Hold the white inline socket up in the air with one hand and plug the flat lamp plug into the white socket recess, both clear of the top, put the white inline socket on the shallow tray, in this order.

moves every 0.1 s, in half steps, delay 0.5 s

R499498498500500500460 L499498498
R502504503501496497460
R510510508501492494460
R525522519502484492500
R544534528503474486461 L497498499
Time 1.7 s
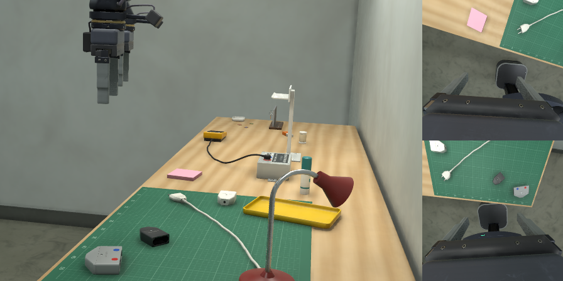C512 R453540528500600500502500400110e393477477 L446543620500600500502500400110e368475614

R557548541503464483500
R566552547505458479500
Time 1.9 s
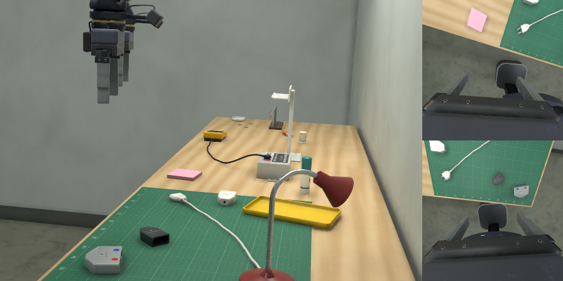C512 R454540528501600500503500400109e394477477 L446543620500600500502500400110e369475614

R571556550508456477500
R572554552510456476500
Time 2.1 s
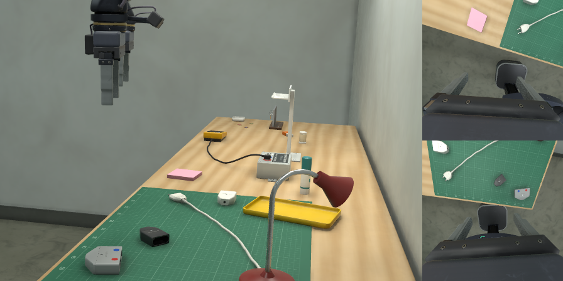C512 R456542530503600500508500400080e395478478 L446543620500600500502500400110e369475614

R571554553511456478500
R572554555512456479500
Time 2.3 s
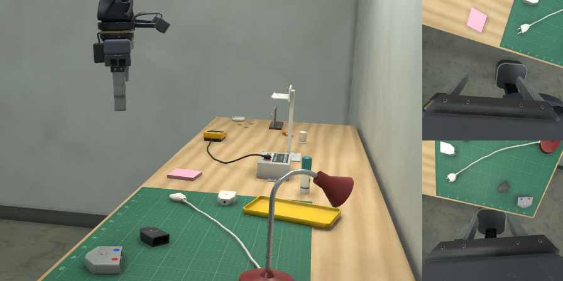C512 R462547534509600502520500402056e399479481 L446543620500600500502500400110e369475614

R569554554514456481500
R568554553516458481500
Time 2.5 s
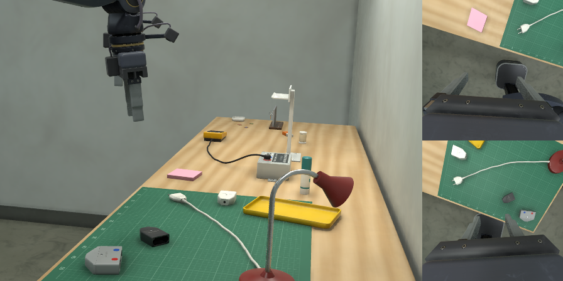C512 R469553539515599506535500406056e404482483 L446543620500600500502500400110e369475614

R569554554517456483500
R567554555517456483500
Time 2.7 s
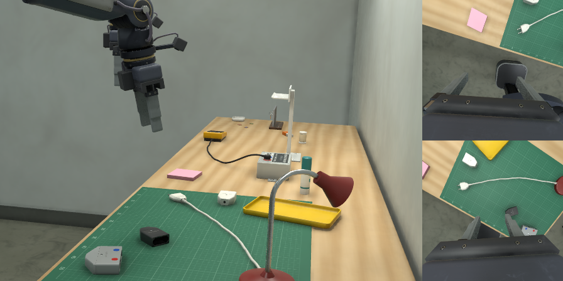C512 R477559545521597513550500413056e409486485 L446543620500600500502500400110e368475614

R566556557520456484500
R564554553521456485500
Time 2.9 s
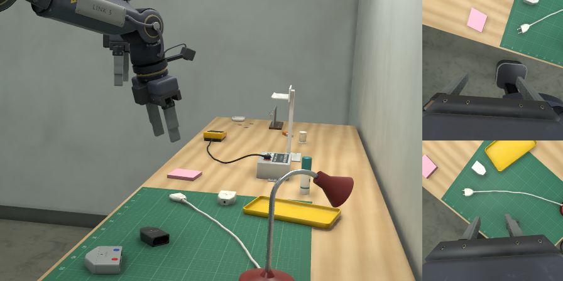C512 R484565551525595520563500422056e414490486 L446543620500600500502500400110e368475614

R561558550522456490500
R555562547522458490500
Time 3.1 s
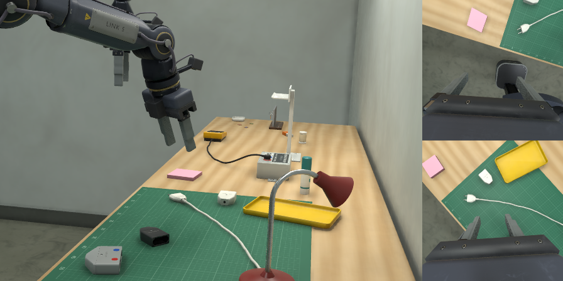C512 R491570556526592529574501432056e421497487 L446543620500600500502500400110e368475614

R543562538520464491500
R532560529517470493500
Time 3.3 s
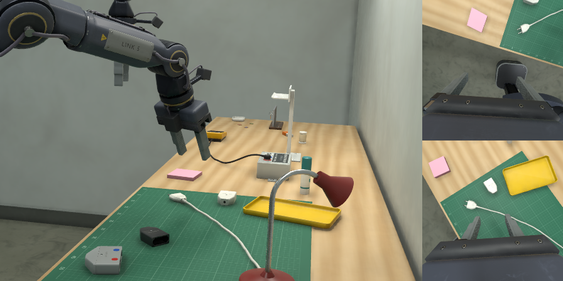C512 R498576562525588539584500445056e428505487 L446543620500600500502500400110e368475614

R520548518512480496500
R508532509506490498500
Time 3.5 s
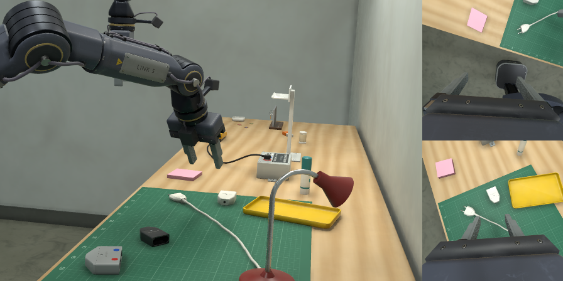C512 R505582568521584549591501459056e434517488 L446543620500600500502500400110e368475614

R502514503
hold
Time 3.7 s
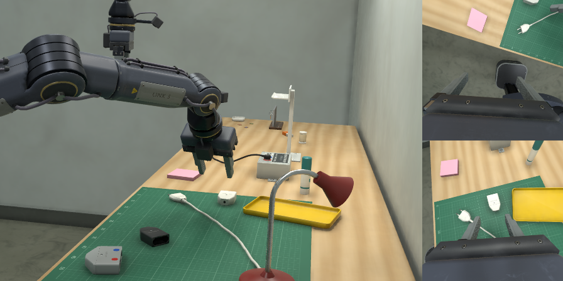C512 R510589572517580557596500472056e439529491 L446543620500600500502500400110e368475614

hold
hold
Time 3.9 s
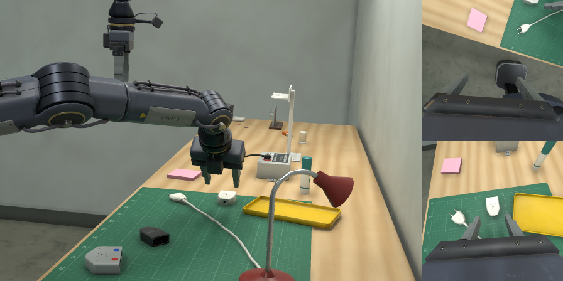C512 R512595574513577562598500480056e441538494 L446543620500600500502500400110e368475614

hold
hold
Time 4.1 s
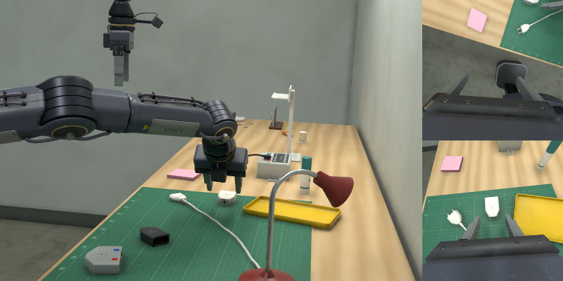C512 R513597575512577563598500481056e441540495 L446543620500600500502500400110e368475614

R495498496
R495496496
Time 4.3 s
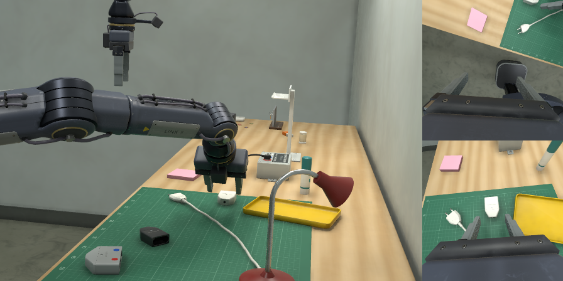C512 R513597575512577563598500481056e441540495 L446543620500600500502500400110e368475614

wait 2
R497500499
R498508504
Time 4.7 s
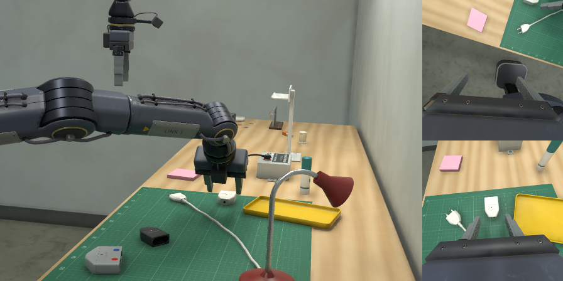C512 R513597575512577563598500481056e441540495 L446543620500600500502500400110e368475614

R500516510
R501526519
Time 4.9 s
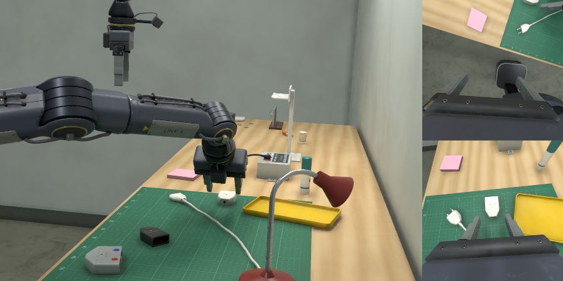C512 R512597575512577563598500481056e441540494 L446543620500600500502500400110e368475614

R503532525
R501532523
R503522518
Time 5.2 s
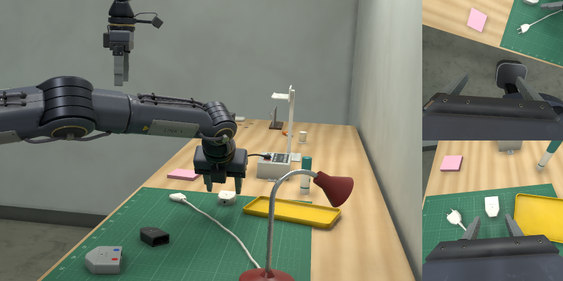C512 R512597575512577563598500481056e441540495 L446543620500600500502500400110e368475614

R500510507
hold
